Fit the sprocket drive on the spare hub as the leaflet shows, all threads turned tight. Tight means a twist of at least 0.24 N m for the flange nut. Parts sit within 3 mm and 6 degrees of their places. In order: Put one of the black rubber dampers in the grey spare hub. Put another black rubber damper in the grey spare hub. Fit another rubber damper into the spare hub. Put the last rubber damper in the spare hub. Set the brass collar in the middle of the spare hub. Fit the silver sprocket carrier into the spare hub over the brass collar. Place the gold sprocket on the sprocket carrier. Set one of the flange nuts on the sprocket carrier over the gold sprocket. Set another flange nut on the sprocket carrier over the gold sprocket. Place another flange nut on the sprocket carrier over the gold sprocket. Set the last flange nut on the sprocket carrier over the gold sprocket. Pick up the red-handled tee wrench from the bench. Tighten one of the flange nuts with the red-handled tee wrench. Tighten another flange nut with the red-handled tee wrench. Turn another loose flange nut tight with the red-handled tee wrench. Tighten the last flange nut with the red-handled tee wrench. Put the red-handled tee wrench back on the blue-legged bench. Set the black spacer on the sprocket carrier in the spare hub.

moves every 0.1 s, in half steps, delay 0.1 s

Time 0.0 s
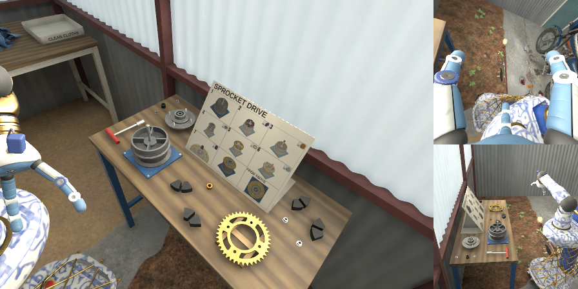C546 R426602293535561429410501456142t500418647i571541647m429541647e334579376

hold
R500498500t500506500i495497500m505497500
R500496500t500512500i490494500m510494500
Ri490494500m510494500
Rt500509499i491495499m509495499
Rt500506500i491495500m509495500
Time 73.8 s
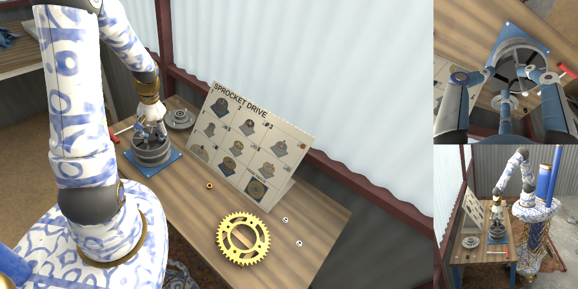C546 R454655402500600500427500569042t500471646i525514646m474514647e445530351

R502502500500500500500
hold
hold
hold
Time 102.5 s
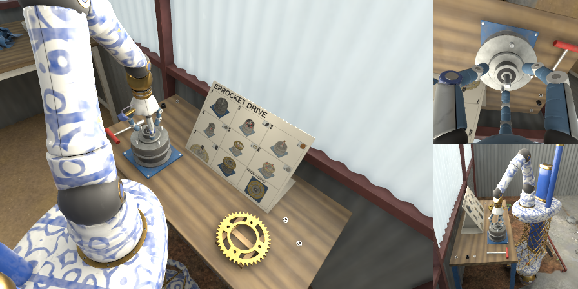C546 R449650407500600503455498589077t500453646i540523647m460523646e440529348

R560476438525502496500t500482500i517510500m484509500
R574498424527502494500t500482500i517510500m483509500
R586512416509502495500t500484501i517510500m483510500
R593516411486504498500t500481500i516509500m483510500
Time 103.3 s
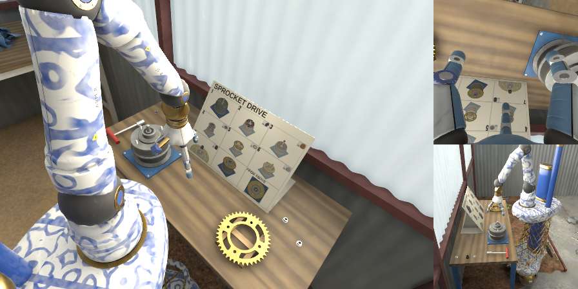C546 R484652373500600503457498590142t500418647i571541647m428541647e454523333

R598514406
R598514404496502499500
R600516402496502497500e545510509
R600516404497504495500
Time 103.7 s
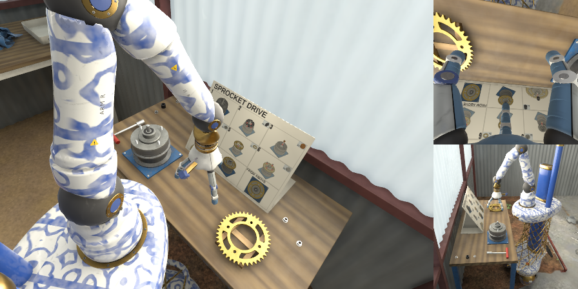C546 R504655352499600501459499591142t500418647i571541647m428541647e463525333

R598516406500504488500
R598516404502502484500
R596518405499502492500
R585522418496502501500
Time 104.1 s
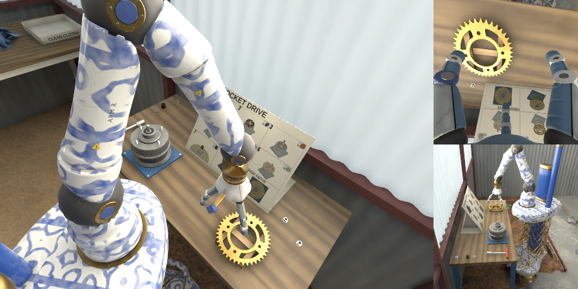C546 R524658333505600502461500592142t500418647i571541647m429541647e475527330

R561540445495502507500
R533556473496500510500
R511554492
R502538498
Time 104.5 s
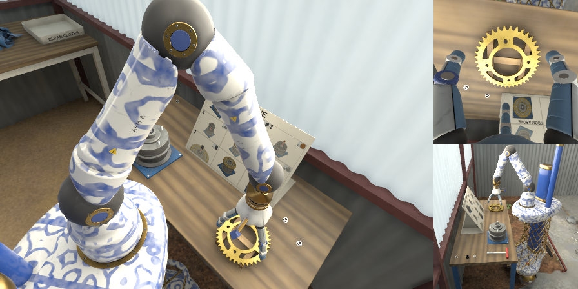C546 R532668325499600500461499592142t500418647i571541647m429541647e491535332

R500518500
hold
hold
hold
R500500500t500499499i502501499m499501499
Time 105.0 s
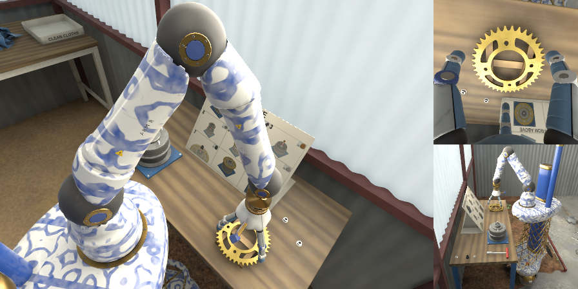C546 R532670325500600500461500592142t500418647i571541647m429541647e492537332

Rt500491495i508505495m493504495
Rt500482488i517510489m484509489
Rt500477483i521513484m479512484
Rt500481485i518511485m481511485
hold
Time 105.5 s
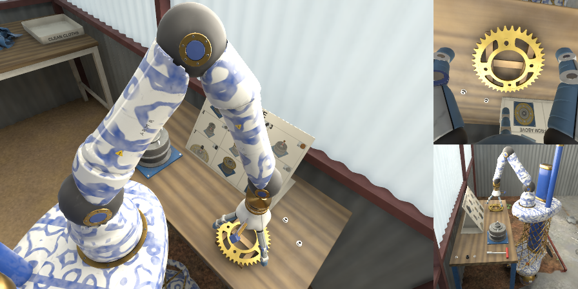C546 R532670325500600500461500592142t500398633i588551636m413550636e492537332

Rm495503495
hold
hold
R498518502t500505504i495497503m505497503
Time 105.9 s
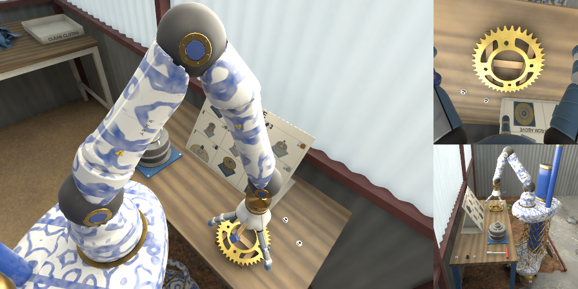C546 R532670325500600500461500592142t500391627i594554630m407554630e492537332

R497538506m505497503
R497550508i495497503m505497503
R497550508t500505504
R497542504i497498503m503498503
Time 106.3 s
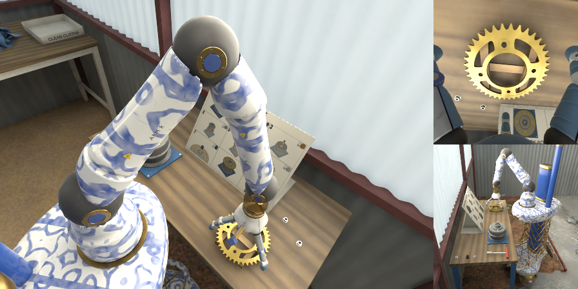C546 R531680326500600500461500592142t500396631i587551634m413550634e500542332

R498532502t500502502i500499500m499500500
R500518500t500501501m499500500
Ri501501499m499501499
Ri501501499
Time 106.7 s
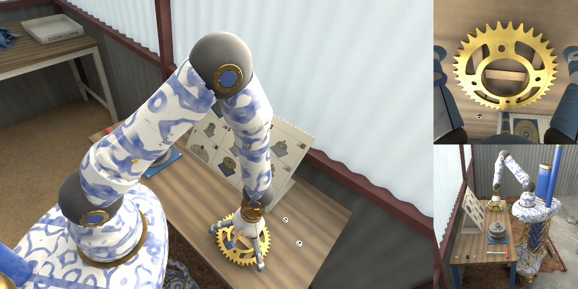C546 R531684327500600500461500592142t500399634i587550634m412550634e503545331

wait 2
Rt500506505i495497505m504498503
R500500500498498500500t500512508i490494508m509495507
Rt500513509i490494508m510494508
R500498500500500500500t500512508i489494508m510494508
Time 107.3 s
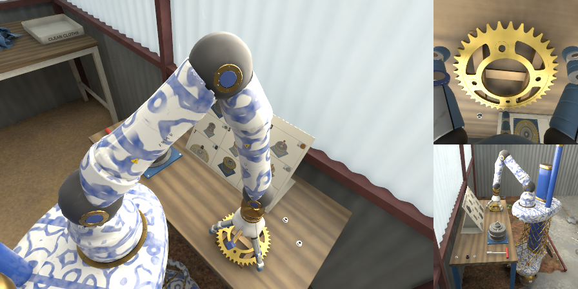C546 R531684327500600500460500592142t500406639i582547639m417548638e503545332

Rt500499499m511494507
Rt500497497i500500499m511494505
Rt500506502i491494504m507496503
Rt500522508i475484509m522487507
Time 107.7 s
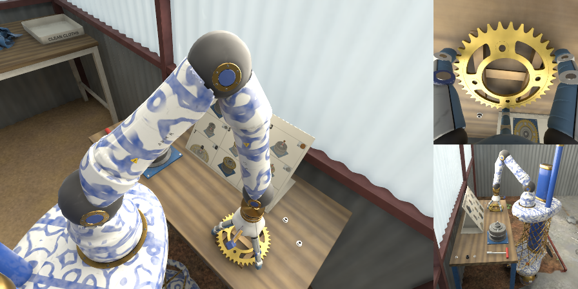C546 R531684327500600500460500592142t500407640i578546642m426543644e503545331

R498502498t500534510i456474509m541476506
Rt500537509i452470506m547472504
Rt500538507i448469505m549473502
Rt500538507i449469505
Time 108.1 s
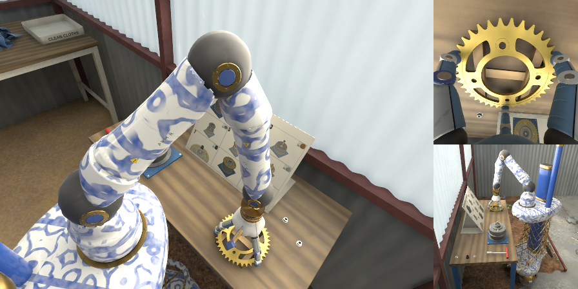C546 R531684327500600500460500592142t500417645i571542645m433537647e503545331

Rt500539507i449469505m548474502
hold
hold
R500486502e487492508
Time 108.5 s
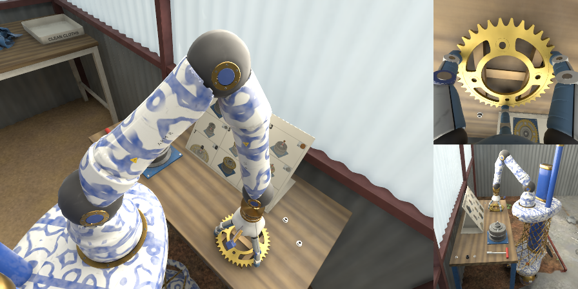C546 R531684326500600500460501592142t500417645i571543645m433537648e502545332

R497464504e468476509
R487442518503502494500i449467504e444456508
R472430536504502488500
R455440558506502489500
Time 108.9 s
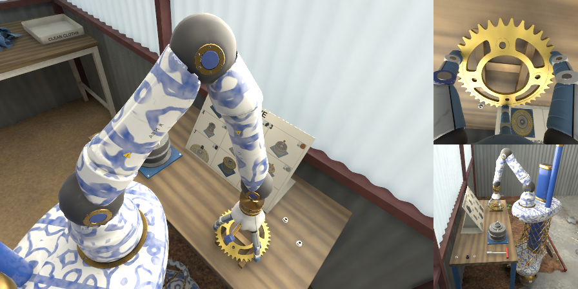C546 R528674330504600501461501592142t500416645i571542646m434537648e492537334

R447456571506504489500
R443466578505504497500
R441466582501504504500
R441466580501504508500
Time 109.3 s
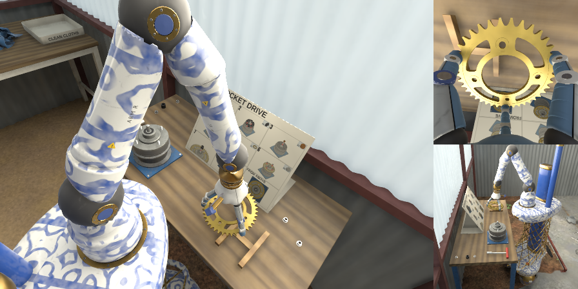C546 R517666346508600503464500593142t500416645i571542646m434537648e476530339

R441466578501504506500
R439466578501504504500
R437466577503504505500
R436466573506504503500
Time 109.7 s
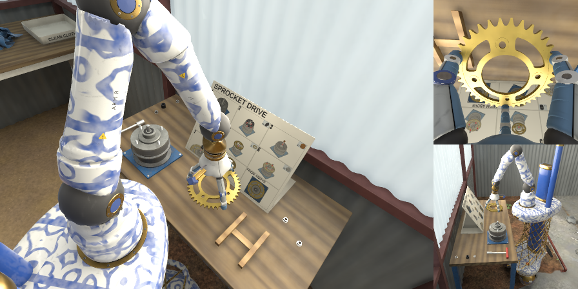C546 R504659362505600504468498595142t500416645i571542646m434537648e462527342

R434464571506502499500
R431464568508502499500
R429466568510504500500
R427466564512504500500
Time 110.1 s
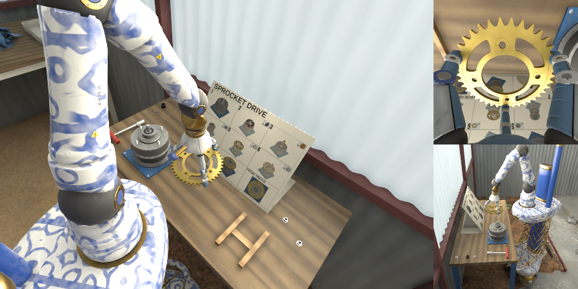C546 R490652377506599508470494595142t500416645i571542646m434537648e452525337

R426464561516504500500
R424464559518504501500i449466504
R424464557518504503500
R423464555516504504500
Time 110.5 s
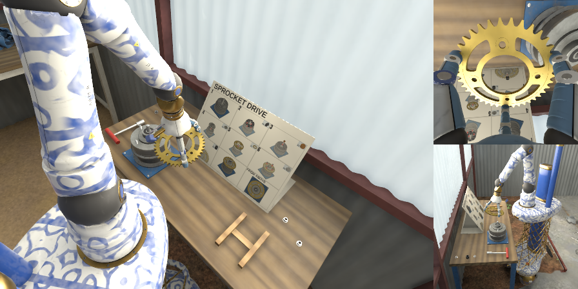C546 R474646390507598519473483595142t500416645i572542645m434537648e447522330

R421464555511504506500
R418466556496502510500e470504514
R420472559482502511500e459514544
R422496559474504510500
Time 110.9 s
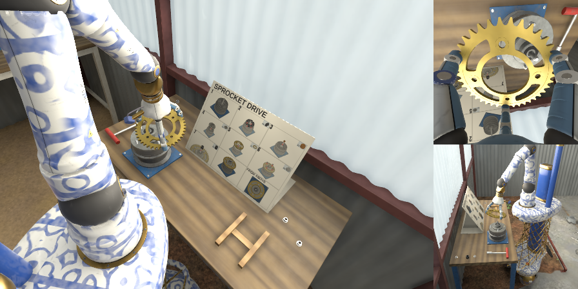C546 R457639402503598517477484596142t500416645i572541645m434537648e440523333

R434524548475504506500t501540506m546473501
R459554532479502505500
R484570514486500502500
R500562502492500501500
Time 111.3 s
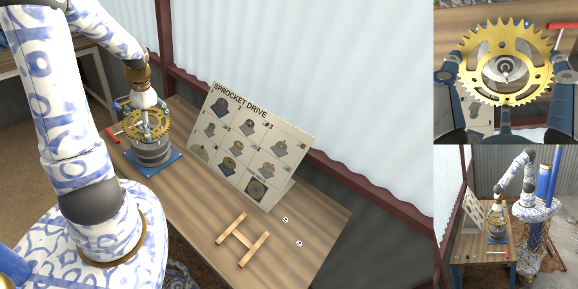C546 R448649409501600501480499598142t500416645i572541646m434537648e432531350

R504542499
R502520498
hold
hold
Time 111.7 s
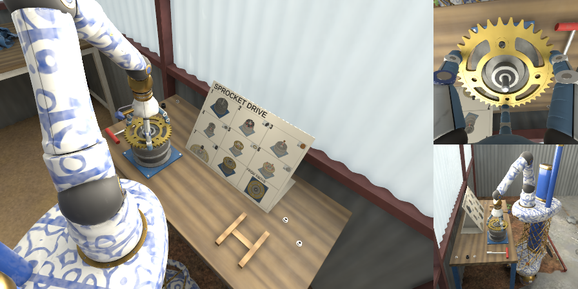C546 R448655409500600500480500598142t500416645i572541646m434537648e431534355

hold
Rt501540506m545473501
Rt501540506
Rt501540506
Rt501540506
Rt501540506
Rt502540506
R500498500t502540506
R502502500498498500500t502540506
R502506502496496497500t502540506
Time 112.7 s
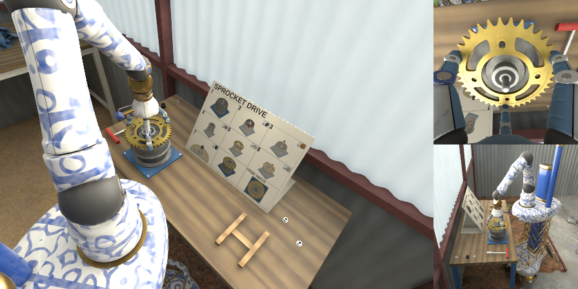C546 R448656409500600500479500598142t500416645i572542646m434537648e431534355

R502508502496498497500t502540506
R500506500t502540506i449466503m544473501
R500508498t502540506
R500510498t502540506
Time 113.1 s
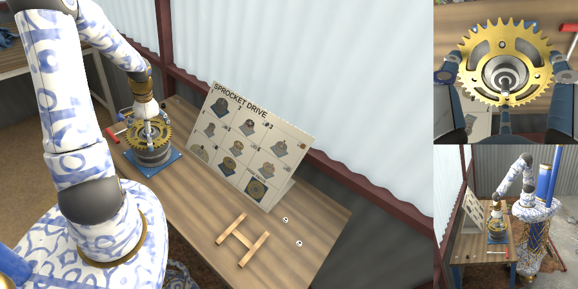C546 R448658409502600498478502598142t500416645i572541646m434536648e430536357

R500512500t502540506
R500510500t502540506
R500506500t502541506
Rt502541506
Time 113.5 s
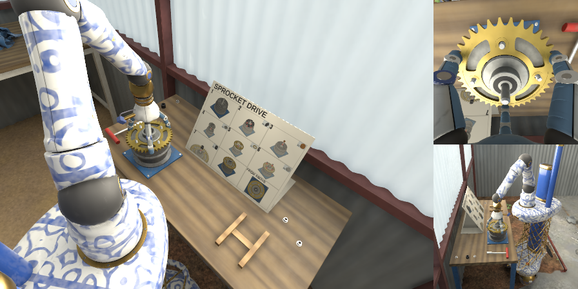C546 R448661409502600498478502598142t500416645i572541646m434536648e430537359

Rt502541506
Rt502541506
Rt502541506m543473501
Rt502541506
Rt502541506
Rt502541506
Rt502541506
Rt502541506i449465503
R500500500t502531507i461474507m532479504
Rt501510503i487491505m511493503
Rt500499500i501500500m499500500
Rt500499500i501500500m499501500
Rt500499500i501501500
Rt500498499i501501499m499501500
Rt500495497i504502497m495504497
Rt500490493i509505493m487509492
Rt500484488i515508488m480513485
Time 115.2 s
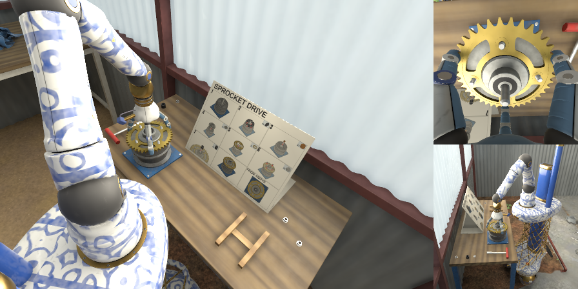C546 R448661409502600498478502598142t500412643i574543644m430539647e430537359

Rt500485487i517509486m479514483
Rt500493495i515508488m489507491
Rt500501501i503501498m499501499
Rt500504504i499500501
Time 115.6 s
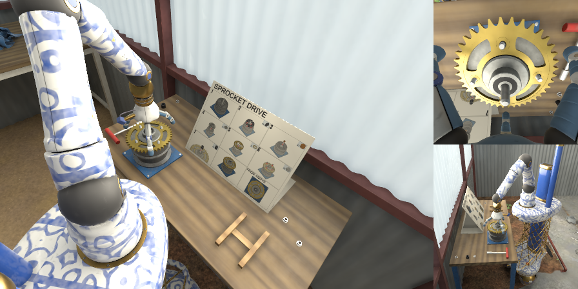C546 R448661409502600498478502598142t500398633i588550634m413551634e430537359

Ri497499502
hold
Rm501499501
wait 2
R500482498
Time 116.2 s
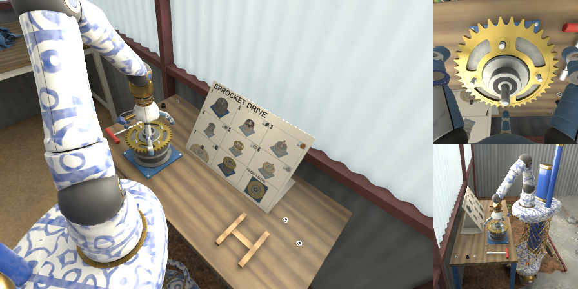C546 R448661409501600498478502598142t500402636i585549636m415549636e430537359

R500462498
R500444498
R502436500
R500446500
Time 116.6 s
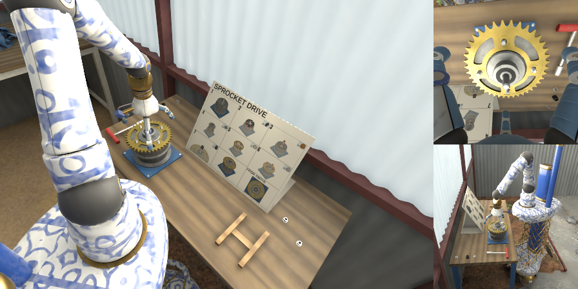C546 R448651409502600498478502598142t500402636i585549636m415549636e432533352

R500462500
R500480500
hold
hold
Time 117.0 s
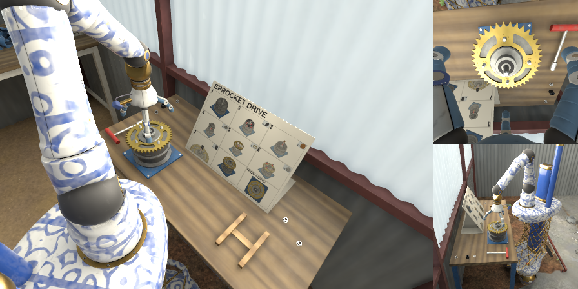C546 R448646409502600498478502598142t500402636i585549636m415549636e432531349

hold
Rt500501501i499499501m501500501
Rt500505504i496497504m504498504
Rt500510507i491495507m509495507
Rt500514509i488493509m512493509
Rt500512507i489494508m511493508
Rm507496505
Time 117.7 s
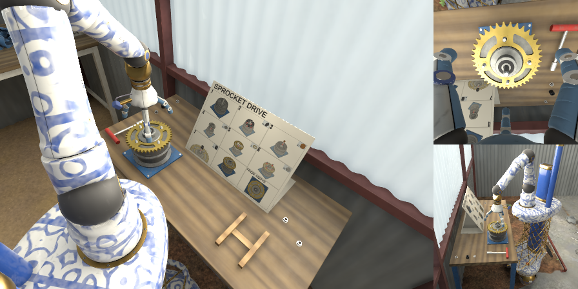C546 R448646409502600498478502598142t500413644i576544643m424544643e432531349

hold
hold
hold
R500480500t500505500i495497500m505497500
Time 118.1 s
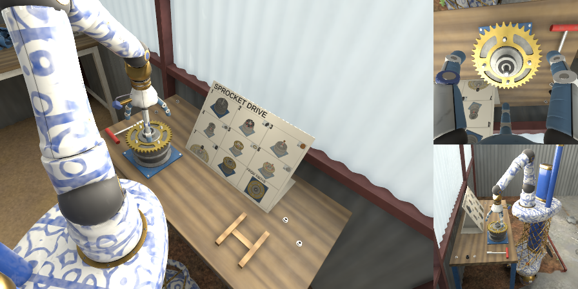C546 R448646409502600498478502598142t500418647i571541647m429541647e432531349

R504462499502500500500t500511500i490494500m510494500
R524452490508496499500t500511500i490494500m510494500
R548454477516494498500t500509499i491495499m509495499
R574472467527492494500t500507500i491495500m509495500
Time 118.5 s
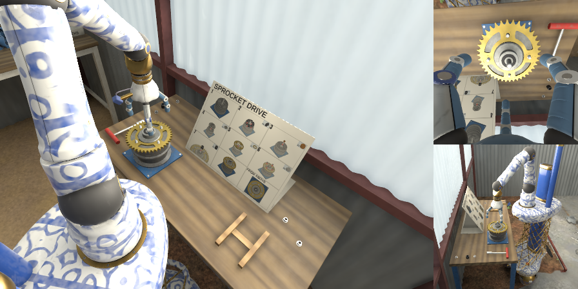C546 R453637407502600504476496597123t500430647i560535647m440535647e437526340

R591492459534492489500t500506500i490494500m509495500
R596504458537492483500t500506500i490494500m510494500
R593506460533492481500t500506500i490494500m510494500
R604506455519490479500t500507500i490494500m510494500
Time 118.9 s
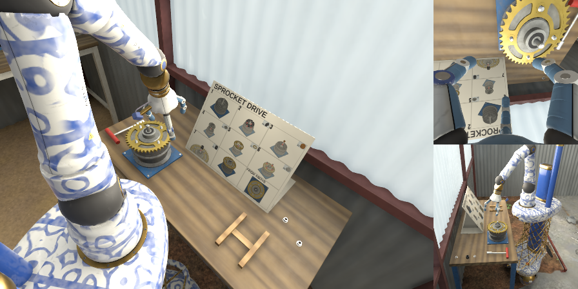C546 R473636399510595530468475591101t500438647i549528647m451528647e447521324

R617508451503490478500t500508500i490494500m510494500
R625510449495490479500t500508500i490494497m510494497
R626510445491492478500t500508500i490494492m510494493
R627510441491492476500t500509500i490494489m510494489
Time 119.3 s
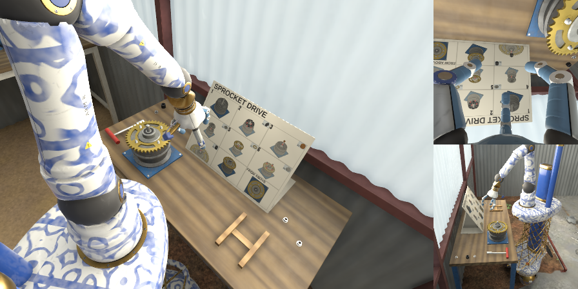C546 R497638388521593531458480588075t500447647i536521644m463521644e451521323

R625510438494492475500t500508500i490494489m511494489
R624510434494492473500t500511494i490494493m510494492
R622510432492492472500t500512490i490495496m510495496
R618510427488492476500t500512488i492495498m508495498
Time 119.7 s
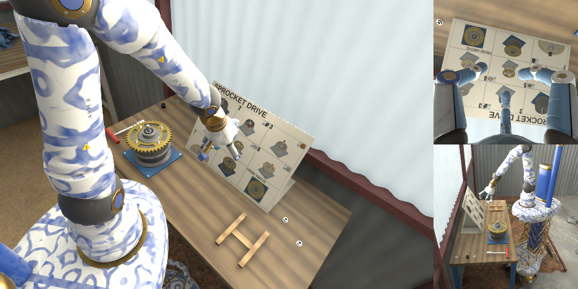C546 R523639375535589529449492586048t500460642i524514633m475514633e457522325

R619512425483492481500t500512491m505497499
R615510423480492485500t500509495i496497500m505497500
R611510422480492487500t500507498e559518509
R610514418479492491500t500505499i498499500m502499500e565522512
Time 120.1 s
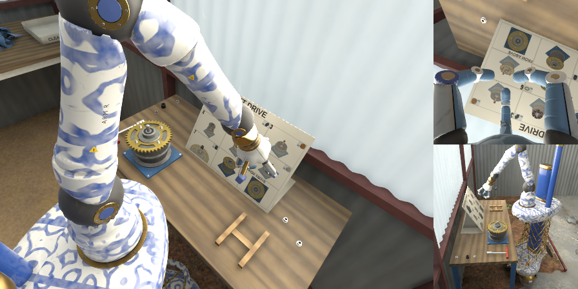C546 R547641359543588521443509582030t500473633i518510633m482510633e470525327

R608520419480492499500t500505500e572530517
R598532430480492513500t500506500
R584546444478490527500t500503499i497499498m503498498
R561562461480492535500t500502500i499500500m501500500
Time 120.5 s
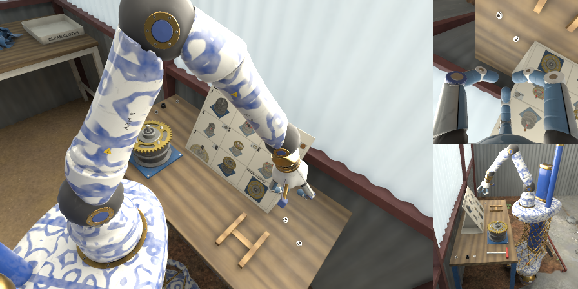C546 R567648344534594510436515576025t500479633i517510632m483510632e487534333

R538574478484496538500t500501500m500500501
R515586494488498537500i501501501m499501501
R499592506491500533500
R492588511494500523500
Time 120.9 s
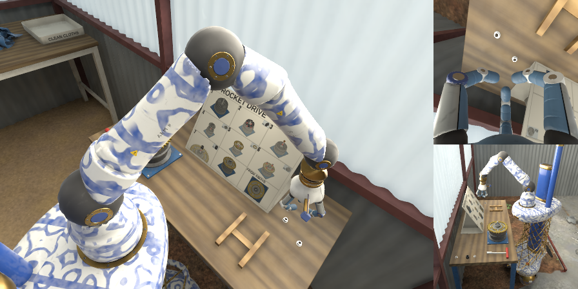C546 R571666341507600501432504573024t500480633i517510633m483510633e505550340

R493578509498500514500
R495558505499500506500
R498538502
R498518502
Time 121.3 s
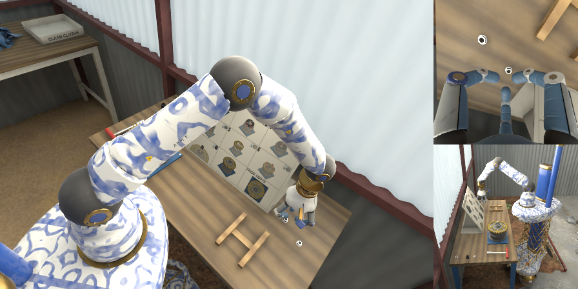C546 R570679342500600499432500573024t500480633i517510633m483510633e511560342

hold
R500500500
hold
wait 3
R497512504e503510509
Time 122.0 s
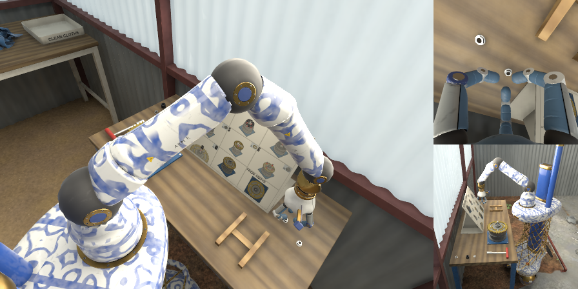C546 R570680342500600500432500573024t500480633i517510633m483510633e511560342

R497526508e506518513
R496536510500498500500
R497536508
R497532504
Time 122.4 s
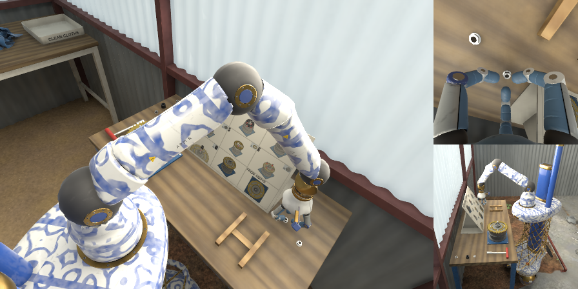C546 R569685344500600500432500573024t500480633i517510633m483510633e513564344

R498524502
R498514500
R500504500
hold
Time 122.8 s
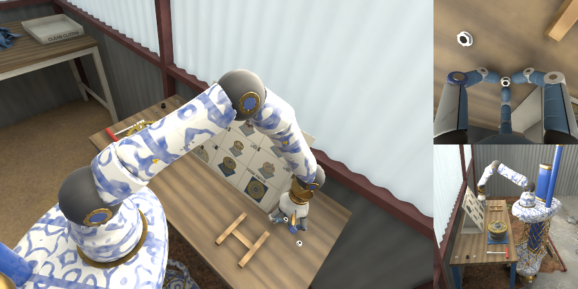C546 R569689344500600500432500573024t500480633i517510632m483510633e514566344

hold
Rm499500500
Ri501499500
hold
Ri501499501
Rt500503500i498499501m502499500
Rt500505500i496498500m504498500
hold
Rt500504500i496498500m504497500
